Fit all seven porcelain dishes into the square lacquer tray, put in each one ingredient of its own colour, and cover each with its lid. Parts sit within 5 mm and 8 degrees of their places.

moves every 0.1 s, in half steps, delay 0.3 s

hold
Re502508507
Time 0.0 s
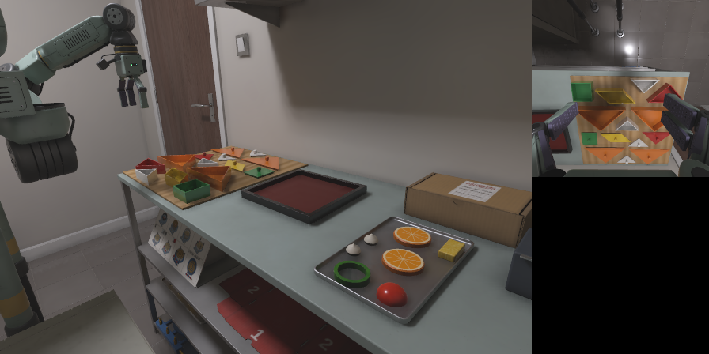C519 R400521492500600500433500574120e320500480

Re508518517
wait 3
B502500501
B511499508
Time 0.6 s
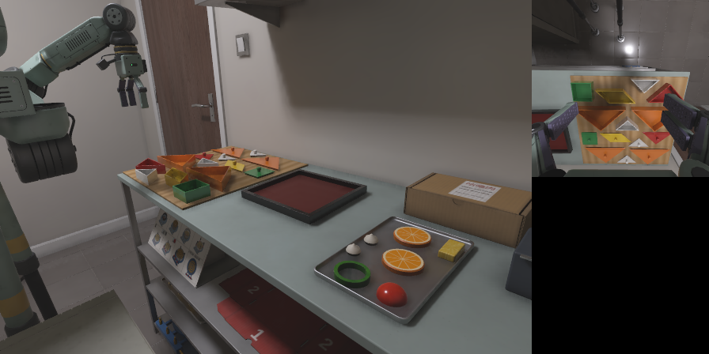C519 R400521492500600500433500574120e321503482

B526497518
B541496527
B547495531
B542496528
B527497519
hold
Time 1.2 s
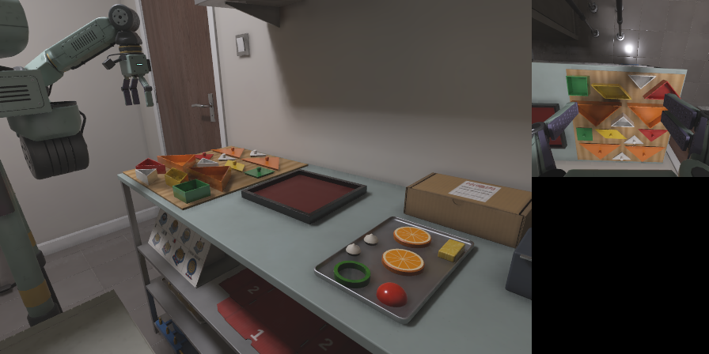C519 R401521498500600500430500572120e323503487

hold
hold
hold
hold
hold
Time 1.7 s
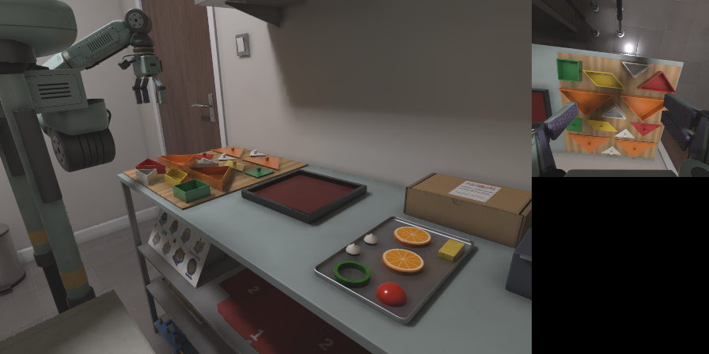C519 R405521511500600500426500567120e327502494

R504508499500496500460e498492493
R511520497500488500460e496484486
R527548491500470500460e498480485
R544574485500450500500e505488497
R560592480500432500500e517502519
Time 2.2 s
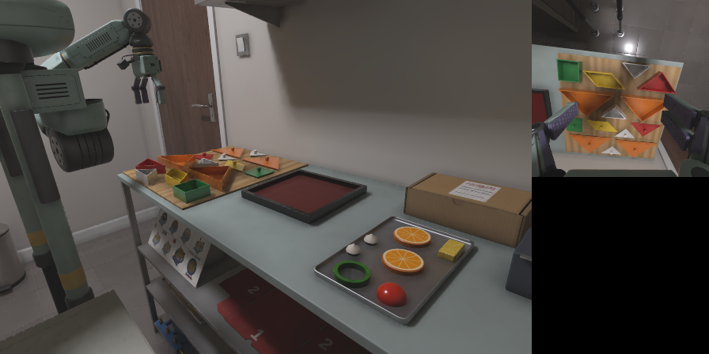C519 R405522511500600500425500566120e327502493

R573602477501420498500e533510538
R578602474501416498460e544506544
R578596474501414498460e553510548
R578578474501412498460e565522558
R577558476501416498460e570530561
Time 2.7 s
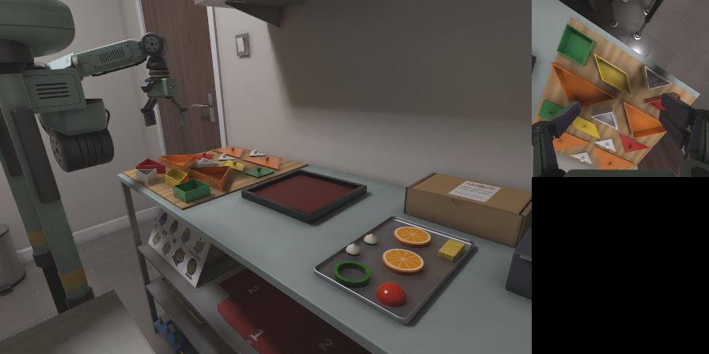C519 R418541507499600500403499523112e331500495

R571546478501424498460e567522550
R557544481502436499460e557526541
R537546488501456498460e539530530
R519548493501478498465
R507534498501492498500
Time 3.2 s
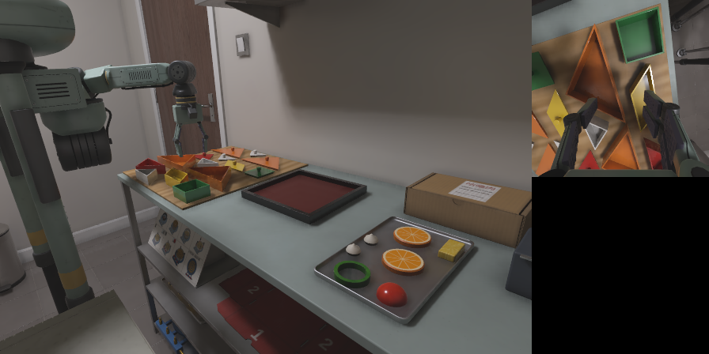C519 R437560501499600499413499451068e348504509

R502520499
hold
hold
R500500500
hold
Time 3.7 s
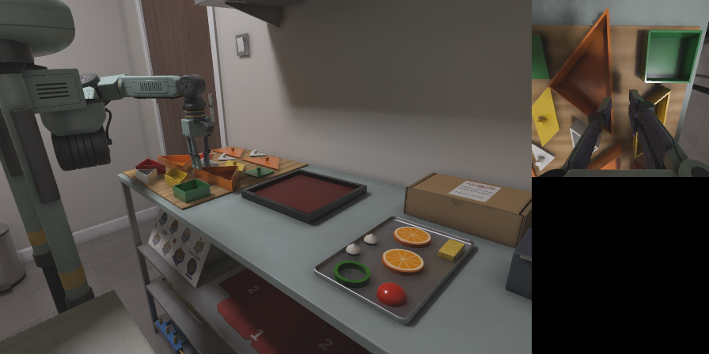C519 R442570499500600500425500433023e353508514

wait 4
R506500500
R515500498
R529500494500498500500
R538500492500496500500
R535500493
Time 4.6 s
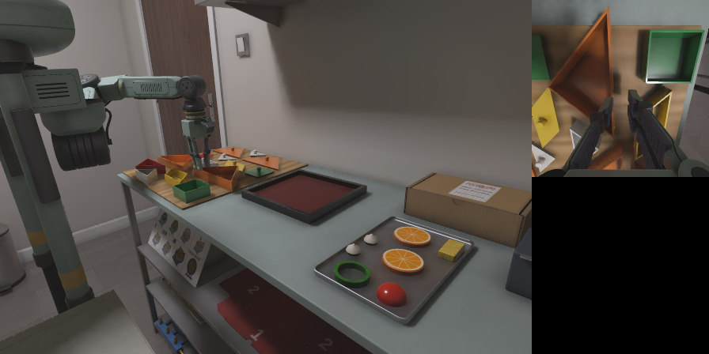C519 R443570499500600500425500434024e354509514

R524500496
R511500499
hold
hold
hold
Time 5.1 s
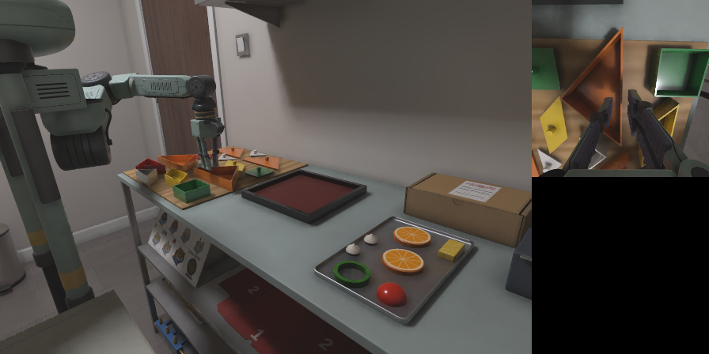C519 R451570497500600500426500432024e362507516

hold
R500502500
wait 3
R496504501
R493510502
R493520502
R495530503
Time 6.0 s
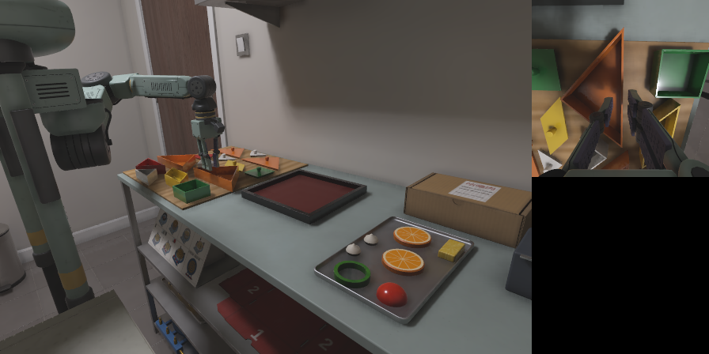C519 R451571497500600500426500432024e362507516

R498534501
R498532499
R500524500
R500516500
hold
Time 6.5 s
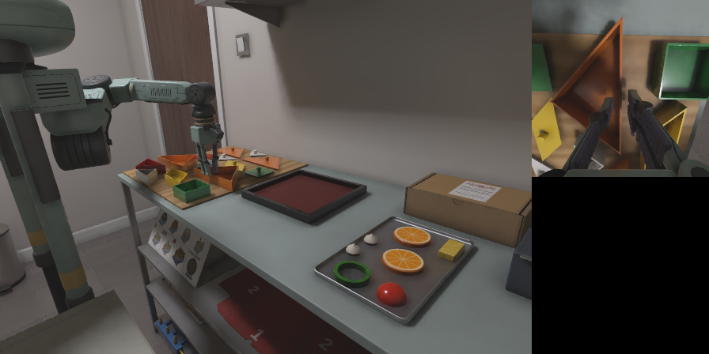C519 R449576498500600500426500432024e361510517

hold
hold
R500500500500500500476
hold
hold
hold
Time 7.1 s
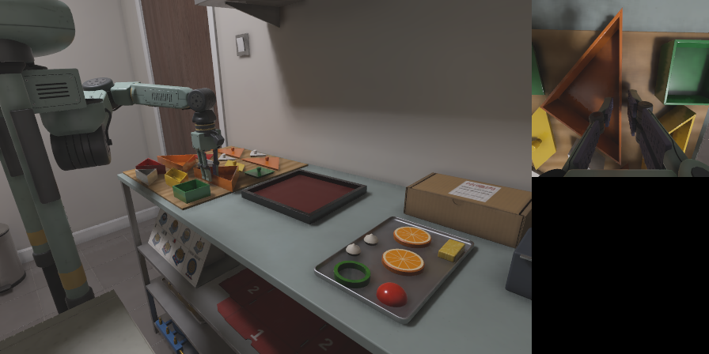C519 R449580498500600500426500432024e361512517

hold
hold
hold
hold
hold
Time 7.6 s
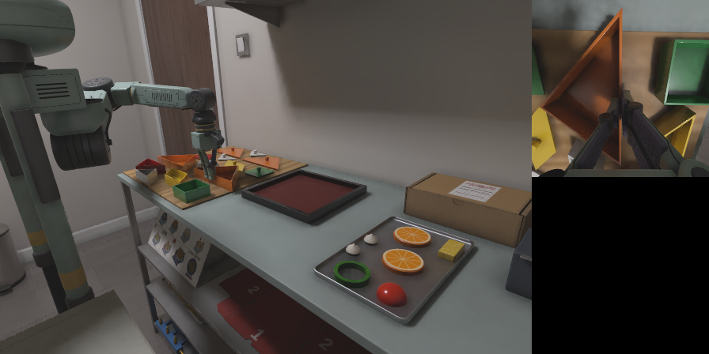C519 R449580498500600500426500432003e361512517

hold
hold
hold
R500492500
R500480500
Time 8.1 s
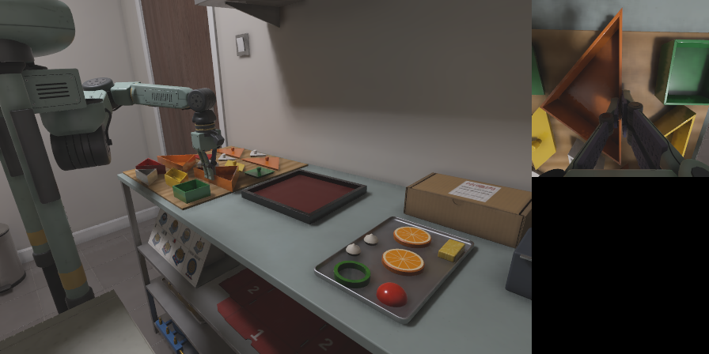C519 R449580498500600500426500432003e361512517

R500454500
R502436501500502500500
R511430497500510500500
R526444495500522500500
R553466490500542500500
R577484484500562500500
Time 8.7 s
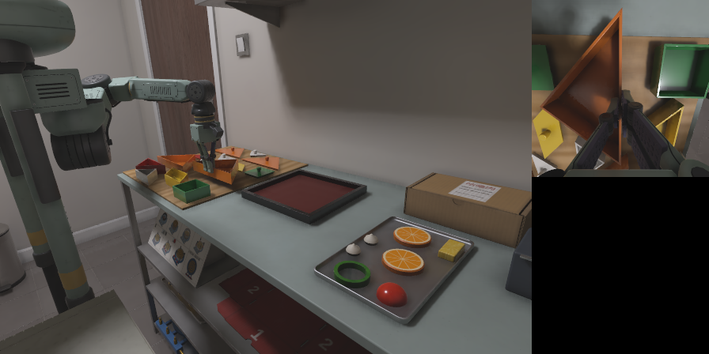C519 R449572498500600500426500433003e361508516

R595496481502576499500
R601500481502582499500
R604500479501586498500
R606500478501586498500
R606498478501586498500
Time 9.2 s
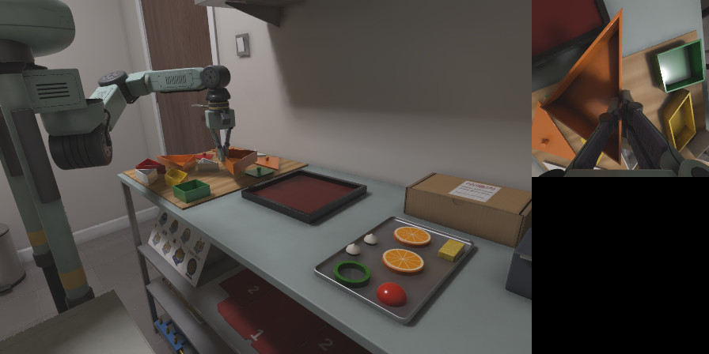C519 R465564495499600500405499470003e378508520

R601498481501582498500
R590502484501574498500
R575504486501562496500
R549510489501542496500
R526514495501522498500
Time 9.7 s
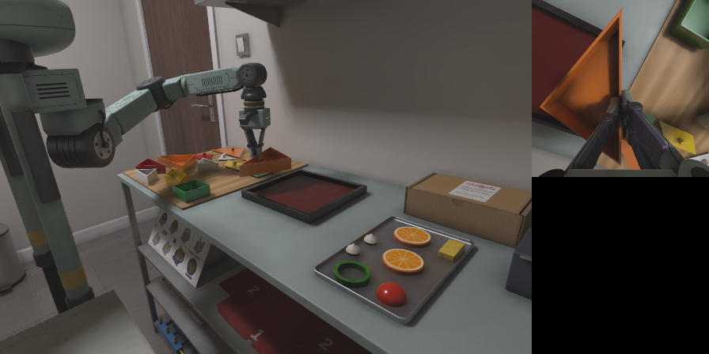C519 R492564489499600500411499546003e408514519

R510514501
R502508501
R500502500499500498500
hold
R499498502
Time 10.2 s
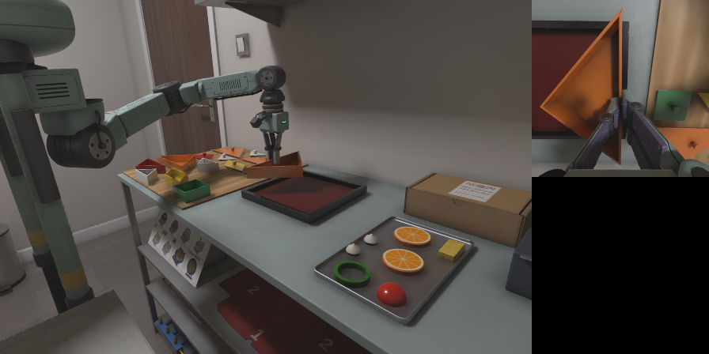C519 R504567487499600500431499573003e420517516

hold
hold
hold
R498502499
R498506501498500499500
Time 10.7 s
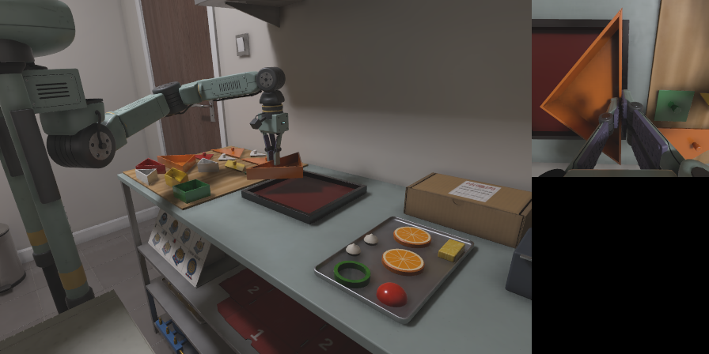C519 R504568487500600500431500573003e419518516

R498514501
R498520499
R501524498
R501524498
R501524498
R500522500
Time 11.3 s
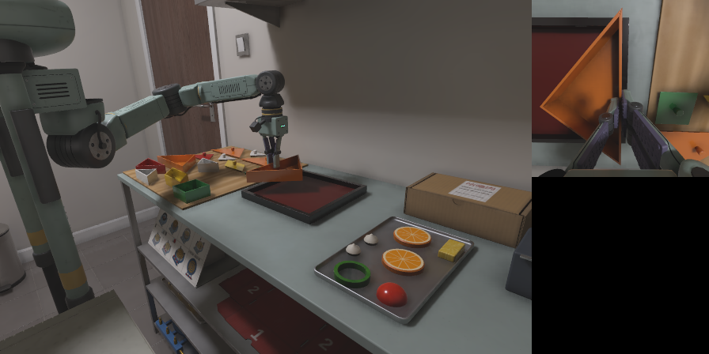C519 R503571487500600499431501573003e418520517

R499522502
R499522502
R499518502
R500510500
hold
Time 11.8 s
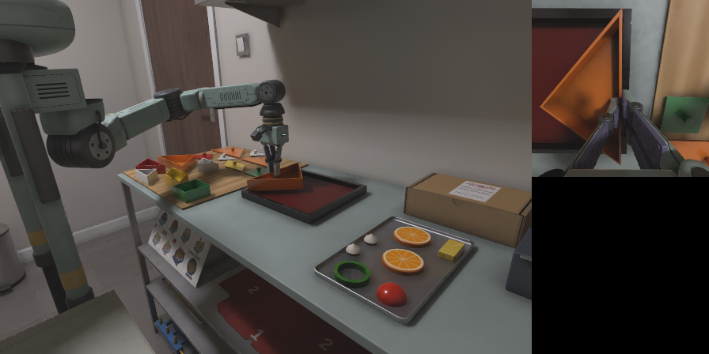C519 R504577487500600499431501573003e418523518

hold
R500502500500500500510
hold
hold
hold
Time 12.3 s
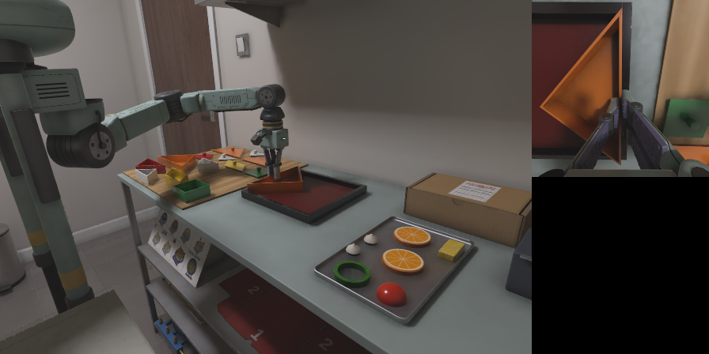C519 R503580487500600499431501573003e418524518

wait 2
R500492500
R498480499500500500508
R495458503500498500500
R487444509500494500500
R465446521500484500500
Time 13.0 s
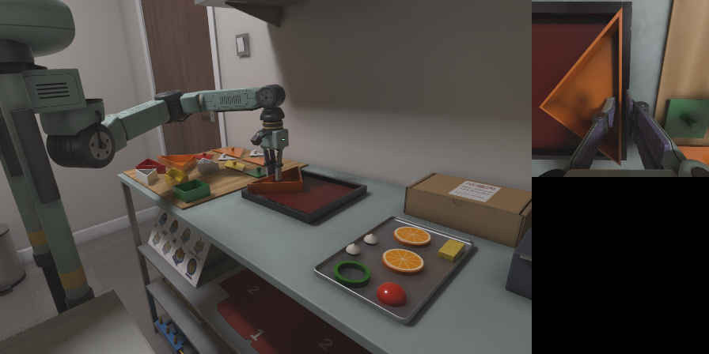C519 R503580487500600499431501573016e418524518

R438460534500474500500
R411478552499464502500
R393494561499456502500
R383500567499450502500
R383500567499450502500
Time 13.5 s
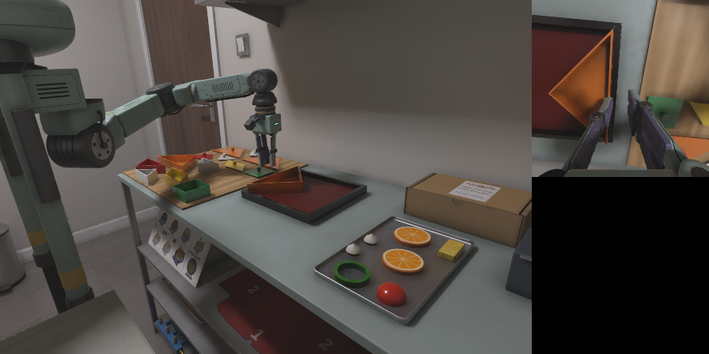C519 R496568491501600500424501565024e410518519

R383500567499450502500
R383500567499450502500
R383500567499452502500
R383502567499452502500
R380502570499450502500
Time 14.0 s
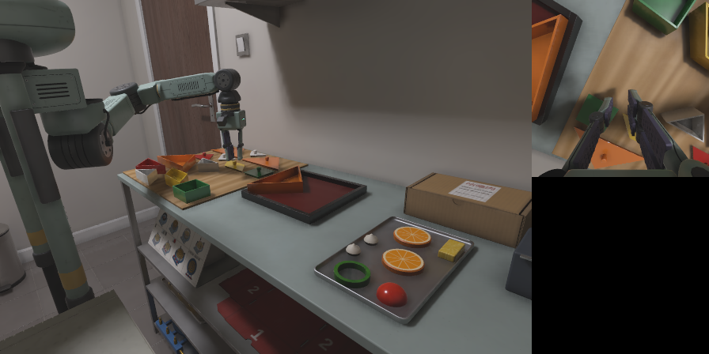C519 R467567508501600500404501527024e378517522

R383500569501450502500
R385500567502450501500
R383500569502450501500
R383500569499450502500
R388500566499452502500
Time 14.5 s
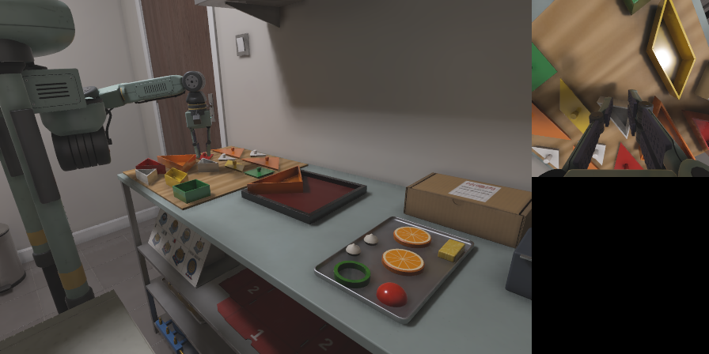C519 R436567526500600500402500483024e347518514

R401502557499458502500
R416506547500466500500
R448512531502478501500
R472518517501488502500
R492514506
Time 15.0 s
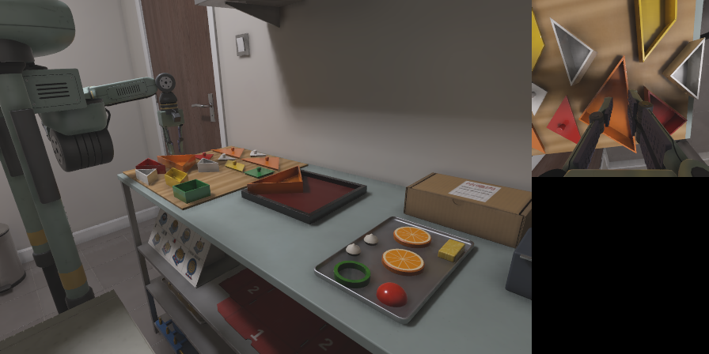C519 R407567543501600499418500442024e328519501

R498510501
hold
hold
hold
hold
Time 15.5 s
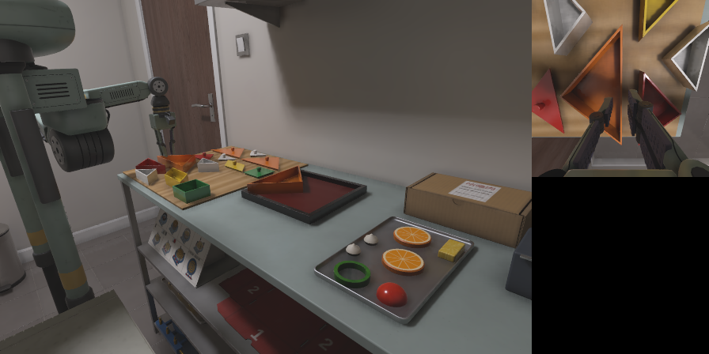C519 R399570547500600500425500434024e324521498

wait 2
R500506500
R498512499500498500500
R498522499
R500530500
R500534500
R500534500
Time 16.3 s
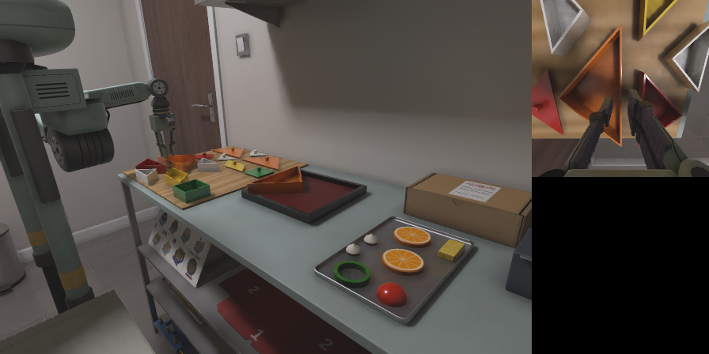C519 R399572547500600500425500434024e324521498

R500526500
R500514500
R500506500
hold
hold
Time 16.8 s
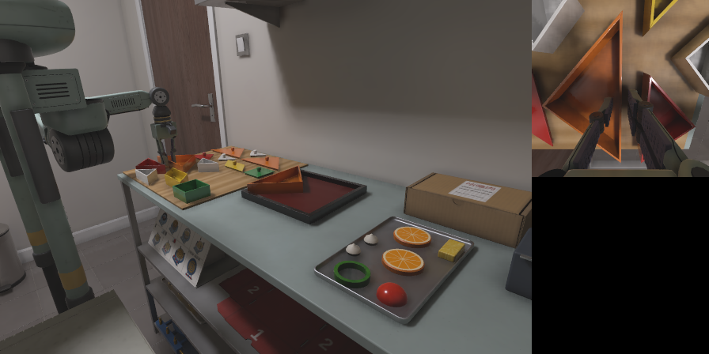C519 R399579547500600500426500433024e323525498

R500500500500500500476
hold
hold
hold
hold
hold
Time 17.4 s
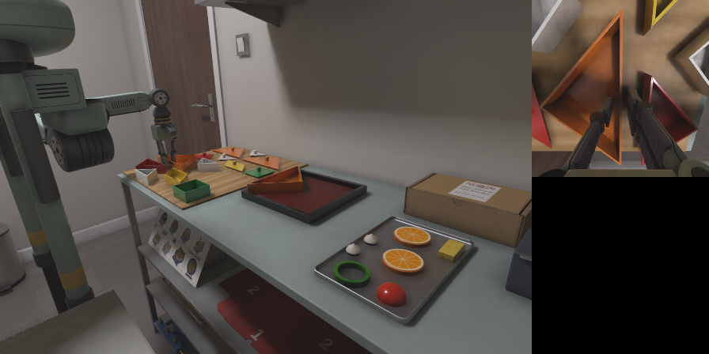C519 R399580547500600500426500433021e323526498

hold
hold
hold
hold
hold
